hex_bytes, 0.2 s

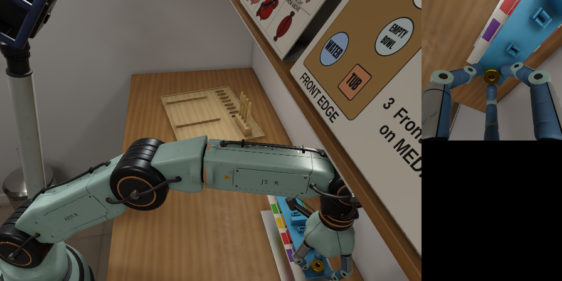R 224 623 378, 0 100 0, 98 0 21, 33, tips 0 -25 147, 21 12 146, -22 12 146. Base. Camera 756, 0 62 79, 100 0 0

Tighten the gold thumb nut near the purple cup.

8008008007FE7FE250C43800800800800800800800800800800800800
